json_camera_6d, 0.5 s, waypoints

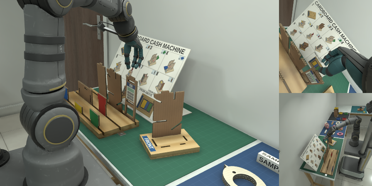R -28 -97 966, -13 92 37, 63 -21 75, 17, tips 13 24 105, 18 54 105, 3 54 105. Base. Camera 473, 3 -92 -38
{"arm": {"position": [-0.028, -0.097, 0.966], "rotation": [-0.770, -0.323, 0.551, 0.626, -0.213, 0.750], "gripper": 0.017, "thumb": [0.013, 0.024, 0.105], "index": [0.018, 0.054, 0.105], "middle": [0.003, 0.054, 0.105]}, "base": [0.000, 0.000, 0.000]}

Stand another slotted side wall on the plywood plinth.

{"arm": {"position": [-0.097, -0.102, 1.018], "rotation": [-0.573, -0.439, 0.693, 0.817, -0.236, 0.526], "gripper": 0.017, "thumb": [0.013, 0.024, 0.105], "index": [0.018, 0.054, 0.105], "middle": [0.003, 0.054, 0.105]}, "base": [0.000, 0.000, 0.000]}
